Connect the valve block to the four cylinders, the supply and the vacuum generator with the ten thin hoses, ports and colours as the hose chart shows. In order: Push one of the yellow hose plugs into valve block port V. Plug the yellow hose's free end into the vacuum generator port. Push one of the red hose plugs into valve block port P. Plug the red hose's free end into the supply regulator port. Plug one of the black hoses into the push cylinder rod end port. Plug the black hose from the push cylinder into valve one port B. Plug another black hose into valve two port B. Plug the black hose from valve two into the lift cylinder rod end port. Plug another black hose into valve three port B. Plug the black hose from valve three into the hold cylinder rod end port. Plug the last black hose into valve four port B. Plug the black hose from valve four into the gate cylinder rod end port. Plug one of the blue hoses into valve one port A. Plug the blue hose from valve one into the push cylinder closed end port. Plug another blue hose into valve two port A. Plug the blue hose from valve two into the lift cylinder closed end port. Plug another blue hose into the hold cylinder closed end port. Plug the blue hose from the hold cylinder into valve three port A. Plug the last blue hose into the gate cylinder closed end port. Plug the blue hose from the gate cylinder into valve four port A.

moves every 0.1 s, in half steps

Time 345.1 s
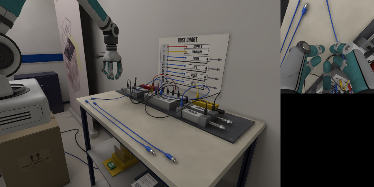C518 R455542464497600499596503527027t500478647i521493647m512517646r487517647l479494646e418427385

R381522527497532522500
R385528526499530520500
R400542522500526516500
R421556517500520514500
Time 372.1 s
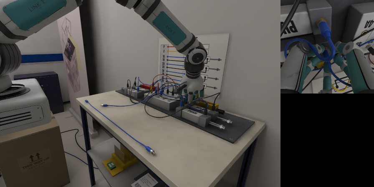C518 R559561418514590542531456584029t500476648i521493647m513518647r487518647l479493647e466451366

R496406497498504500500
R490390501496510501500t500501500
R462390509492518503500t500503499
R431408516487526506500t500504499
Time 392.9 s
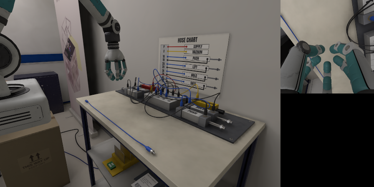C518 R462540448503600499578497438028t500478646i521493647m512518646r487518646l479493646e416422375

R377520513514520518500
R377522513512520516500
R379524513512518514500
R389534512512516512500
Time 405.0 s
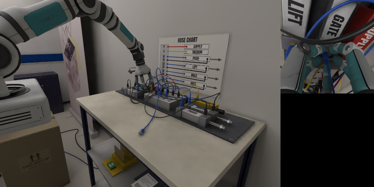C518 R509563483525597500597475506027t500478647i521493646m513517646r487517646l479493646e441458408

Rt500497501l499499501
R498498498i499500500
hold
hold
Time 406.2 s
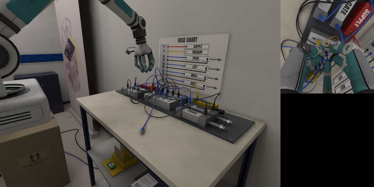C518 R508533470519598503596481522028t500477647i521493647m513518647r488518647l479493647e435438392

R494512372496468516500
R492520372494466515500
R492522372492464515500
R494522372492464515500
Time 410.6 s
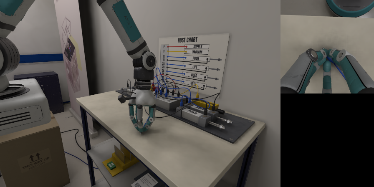C518 R498574375495598480524521595016t500490649i509499648m511515647r488516647l489498647e445431365

R498486498t500505497i493501496m495493497r505494497l508501497
R498478498t500508494i487502494m493490495r507491495l513503495
R498484498t500508495i487502496
hold
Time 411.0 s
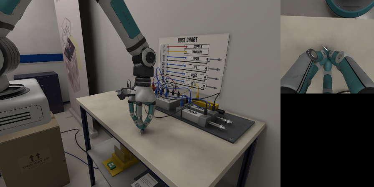C518 R498572375495598480524520595008t500491648i507500648m507512646r492512645l492499647e443430364

Rt500503499i497499501m501499501r498501502l502499500
Rt500505499i496499501m499497501r500498502l505500502
R500496502t500499498i498498500m499496500r502496501l503499502
R506484515t500496498i507496498m501499499r500498500l496497497
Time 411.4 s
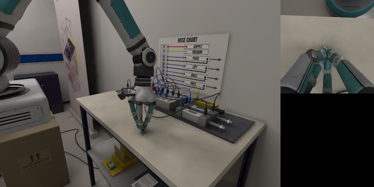C518 R498571375495598480524520595010t500488649i508498650m507512648r492512648l491498651e443430364

R512474530t500493498i509496496m503502499r498502499l489495498
R514474532t500492498i514495498m505506499r495506499l486495497
R510478526t500493499i510497499m505506500l490496498
R506486513i506498500
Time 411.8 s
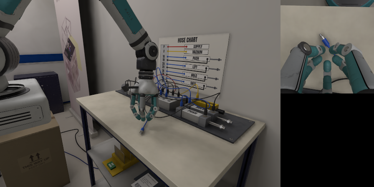C518 R501566382495598480524520595023t500480646i519494647m511516646r489516646l481494647e442429366

hold
Rl499500500
hold
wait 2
R494508487
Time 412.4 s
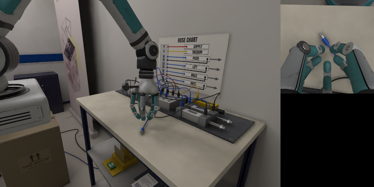C518 R501566382495598480524520595027t500478646i521494647m513518647r487517646l480493647e442429366

R487518478
R487526476
R491530480
R495528489500502500500
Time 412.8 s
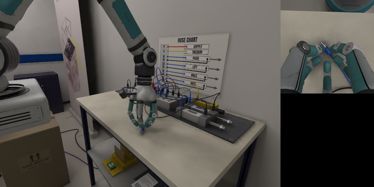C518 R499572378495598480524520595027t500478646i521494647m513518647r487517646l480493647e444430365

R497524495
R498518498
R498512498
hold
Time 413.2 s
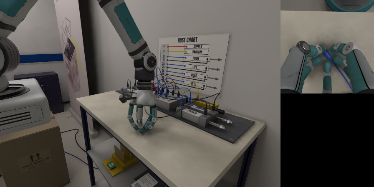C518 R499576377495598480525521595027t500479646i521494647m513518647r487517646l480493647e446432366

hold
R499502496t500499501
R497502493
R495502491
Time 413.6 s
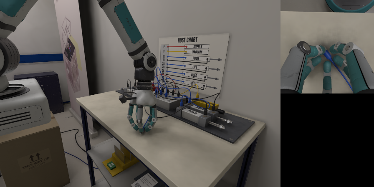C518 R499576377495598480525521595026t500480646i521494647m513518647r487517646l480493647e446432366

R495502489t500498502
hold
R499502496t500498502
Rt500498501
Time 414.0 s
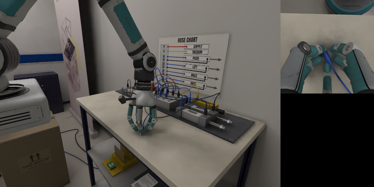C518 R499576376495598480525521595027t500478647i521494647m513518647r487517646l480493647e446432365

hold
Rt500501500i498500500m499498500r501499500l502501500
R499502496i495501500m497496500r503496500l505502500
Rt500501500m497496500
R497502495i495502500m497495500r503496500l505502500
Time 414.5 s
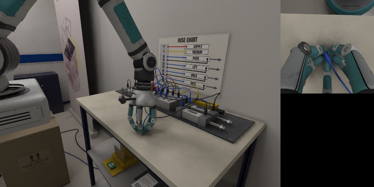C518 R499576376495598480525521595022t500480647i517494647m511515647r489515647l483495647e446432365

R497502495i494502500m497495500r503496500l505502500
R499502496i494502500m496495500r502498500l505502500
R499502496i494502499m499499499r500500499l506502499
R499500494t500501500i497501498m497497498r502497498l503501498
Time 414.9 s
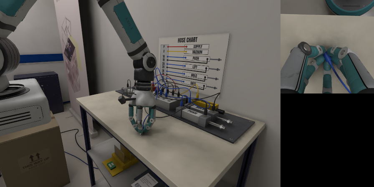C518 R498576375495598480525521595018t500480646i513496648m509512648r490514647l487496648e446432365

R499498494t500504498i493502495m494493495r505492495l507502495
R499494496t500505498i491502495m493491495r507491495l509502495
R498488498l509502495
R498482498m495494496r505495497
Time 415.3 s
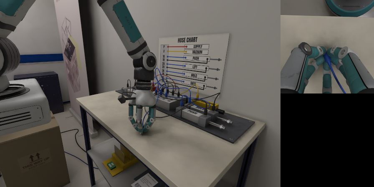C518 R498575375495598480525521595012t500483645i512496647m507509646r492510646l487496647e445431365

R498478498
R498484498
Rl509502495
R500498500m496495497r503496498
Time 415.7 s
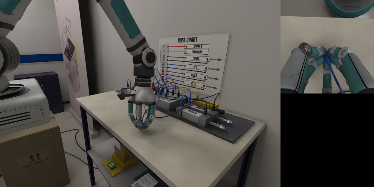C518 R498572375495598480525520595012t500483646i512496647m507509646r492510646l487496647e443430364

hold
Ri491502495
Rl509501495
R500492502t500509495i483505489m491488491r508490492l518504489
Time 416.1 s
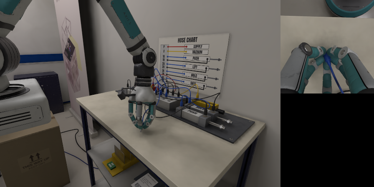C518 R498572375495598480525520595012t500483646i512496647m507509647r492510646l487496647e443430364

R501480508t500517490i473508479m485480482r515481483l528508479
R504462517502500500500t500521486i467510471m482475475r518476477l534510471
R506444527504502501500
R515430538506504499500i467510472m483476477r517478479
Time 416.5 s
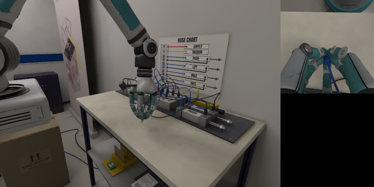C518 R500562380495598482526518595007t500485644i511496646m506507645r494508644l489497646e439427363

R523422552511506495500i468510473m483477478r516478480l533508473
R534422561517510494500
R545432567519512495500l533508472
R557446569521514495500
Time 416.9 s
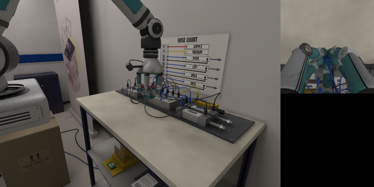C518 R509546395498600494534506594007t500485644i511496646m506507645r494508644l489497646e434425363

R565456572523514493500
R568462572523514491500
R568466572524514489500
R568468572522514489500
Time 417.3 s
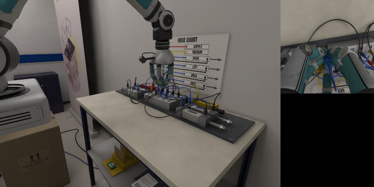C518 R524538412505599511544488589007t500485644i511496646m506507645r494508644l489497646e439428365

R568468574520514489500i467509472m484477478
R568476572520512489500
R565494570518510490500
R551520556513508492500m484477479r516479481l534508472
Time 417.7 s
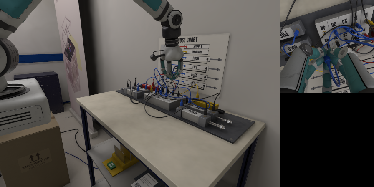C518 R539535429513596523550474583007t500485644i511496646m506507645r494508644l489497646e446434370

R530546533509506493500
R512554512
R502548500
R498532498
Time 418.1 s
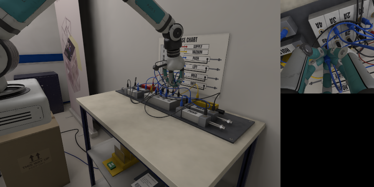C518 R542545432515596525551471581007t500485644i511496646m506507645r494508644l489496646e452439374

R498514498r515479482l534507471
hold
hold
R493516493505500497500
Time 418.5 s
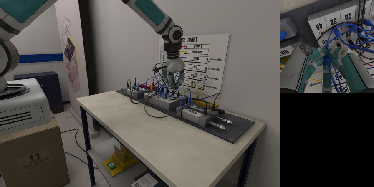C518 R542547432516595526551470581007t500485644i511496646m506507645r494508645l489496646e452440374

R487534490509500493500i466509471m485478480r515480482
R485542490511500493500
R489540492511500493500
R493534495509500495500
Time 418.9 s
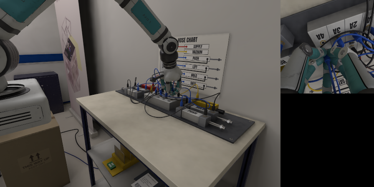C518 R540556431520592532549462578007t500485644i511496646m506507645r494508644l489496646e452439373

R496524497l535507470
R498512498
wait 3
R498498498t500520486i466508470m486478481r514480483
hold
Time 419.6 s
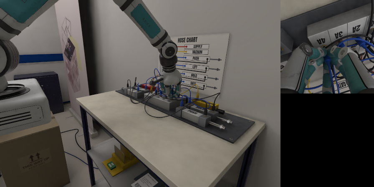C518 R539559430521592534549460578007t500485644i511496646m506507645r494508644l489496646e453440373

hold
R498498500
hold
R498498498
Rm486479482r514481483l536507469
R498500498
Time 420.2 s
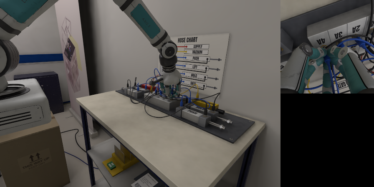C518 R539559430521592534549460578007t500485644i511496646m506507645r494508644l489496646e453440373

R498506498
R498512498
R498514498t500519487i468511473m481476475r518476476l532510473
R498516498
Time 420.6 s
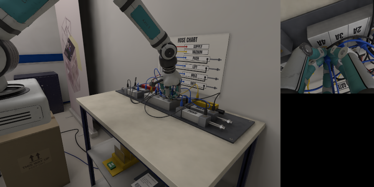C518 R539561430521592534549460578007t500485644i511496646m506508645r494508644l489497646e454441373

R498520498
R498522498
R498524498
R498526498
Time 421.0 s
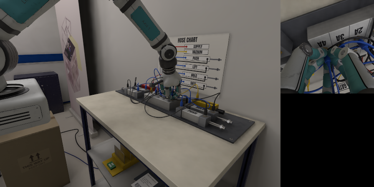C518 R539562430522591534549460577006t500486643i511497645m505508645r494508644l489497646e454441373

R498526500
R498528500
hold
hold
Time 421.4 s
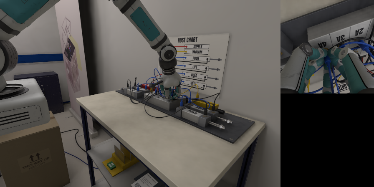C518 R539562430522591534549459577006t500486643i511498645m505508645r494509645l489498645e455442374

hold
R498528500
R498532500
R498534500
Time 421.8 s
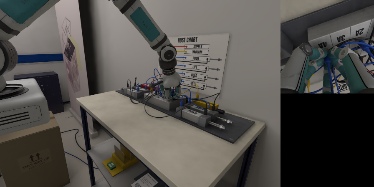C518 R539562430522591534548459577006t500487643i511498645m505508645r495509645l489498645e455442374

R498536502
Rt500517489i469509475r517475476l532508474
R500536502
R500538502
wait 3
R500526502
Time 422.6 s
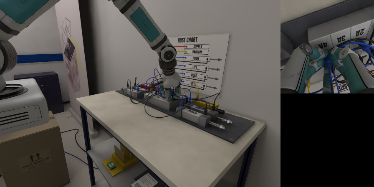C518 R539562430522591535548459577006t500487642i511499645m505509645r495509645l489499645e455442374

R500514502
R500506502
R500500502
R500498502
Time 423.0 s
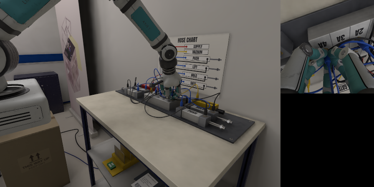C518 R539562430521592534549460578006t500486643i511498645m505509645r495509645l489498645e454441373

hold
R498498500
hold
hold
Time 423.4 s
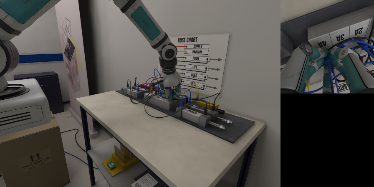C518 R539561430521592534549460578006t500486643i511498645m505508645r495509645l489498645e454441373

hold
R500486500
R500468502498500502500
R503448505491500507500
